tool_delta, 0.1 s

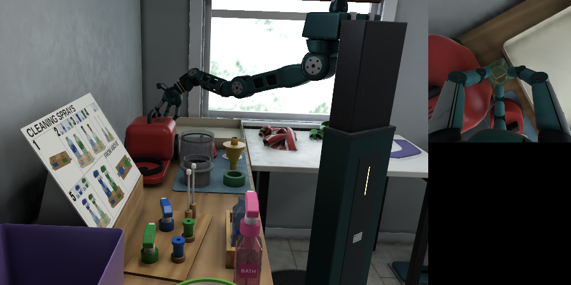R -217 435 1754, -36 91 23, 82 19 54, 35, tips 0 -26 152, 22 12 152, -23 13 152. Base. Camera 602, 1 30 95, 100 -3 0

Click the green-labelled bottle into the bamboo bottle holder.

R500499500500500500483t500513495i487492494m513492494 B500500500
